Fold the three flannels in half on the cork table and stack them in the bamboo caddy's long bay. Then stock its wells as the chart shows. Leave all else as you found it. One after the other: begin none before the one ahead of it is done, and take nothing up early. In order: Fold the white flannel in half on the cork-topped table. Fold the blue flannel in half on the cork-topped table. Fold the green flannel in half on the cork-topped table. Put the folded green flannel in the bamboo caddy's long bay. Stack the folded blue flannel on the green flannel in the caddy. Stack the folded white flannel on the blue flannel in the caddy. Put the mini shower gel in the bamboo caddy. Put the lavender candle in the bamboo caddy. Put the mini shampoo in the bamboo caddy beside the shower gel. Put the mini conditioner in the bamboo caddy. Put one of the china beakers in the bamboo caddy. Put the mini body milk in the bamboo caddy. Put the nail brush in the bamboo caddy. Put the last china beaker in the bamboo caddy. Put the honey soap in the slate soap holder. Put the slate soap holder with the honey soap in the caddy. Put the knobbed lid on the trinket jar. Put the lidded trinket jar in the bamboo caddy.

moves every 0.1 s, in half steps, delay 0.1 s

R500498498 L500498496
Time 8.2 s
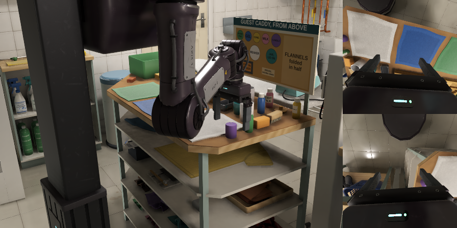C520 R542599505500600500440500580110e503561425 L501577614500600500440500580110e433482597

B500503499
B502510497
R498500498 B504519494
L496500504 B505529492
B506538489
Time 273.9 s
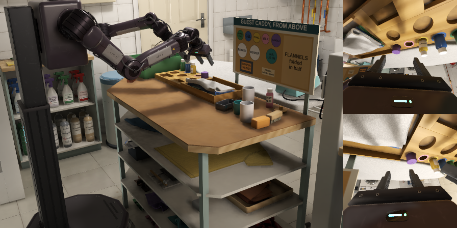C520 R544598716540576550422500562052e449582640 L520597736565576499500500600077e400557752

B499437499
B499434500
B499432500
B499431500
R500498498 B499431499
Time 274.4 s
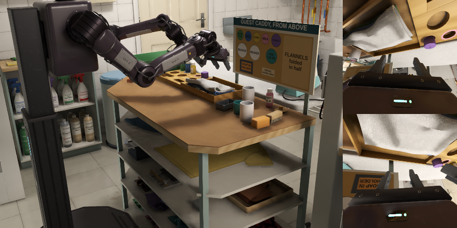C520 R562598684540576551422500562052e466582609 L537597704565576500501500600077e417557721

B499432500
L498498498 B499434500
B499436500
B499438500
B500442500
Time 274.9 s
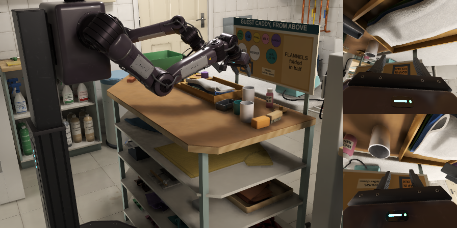C520 R581598648540576551422500562052e488582570 L557597669564576500501500600077e439557682

B500446500
B499451500
B499457500
B499463500
B500469500
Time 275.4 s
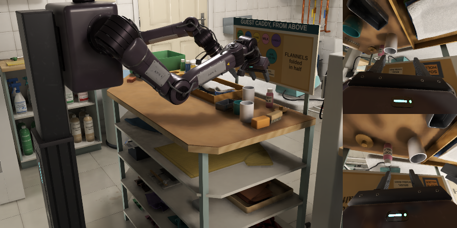C520 R594598625540576551422499563052e500582547 L570597646564576500501500600077e451557659

B500476500
B500483500
L496498502500502500500 B500490500
hold
L496498502500500500500
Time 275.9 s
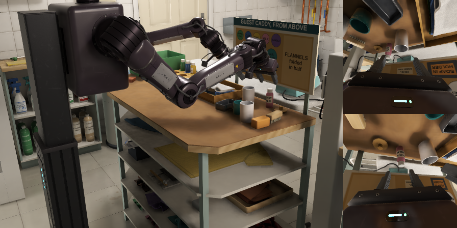C520 R598598618540576551422500563052e505582540 L574597639564577499501500600077e456557652

hold
hold
hold
hold
hold
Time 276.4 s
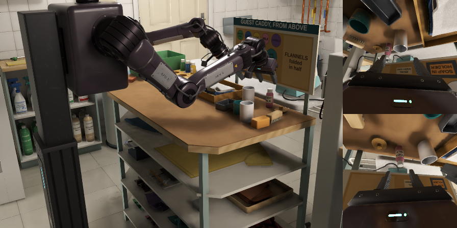C520 R598598619540576551422500563052e504582540 L574597639564577499501500600077e456557652

hold
hold
R498502500 L500502498
R500508500 L502508498
R502518502 L506518498
R502526506 L510526498
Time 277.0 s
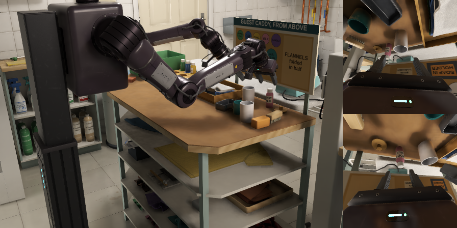C520 R598601619540576551422500563052e505582540 L575599639564577499501500600077e456558651

R502534508 L514532499
R506536510 L516536499
R507538512 L518538499
R507536512 L518536499
R507534512 L516532497
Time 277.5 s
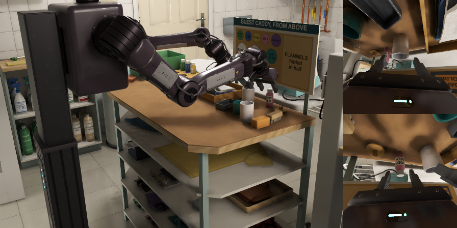C520 R601611623540576550422500563052e506581540 L580609639564577499501500600077e460560647

R508528510 L514528499
R506522508 L512524499
R504518506 L508518498
R504510504 L504510498
R502506502 L502506498
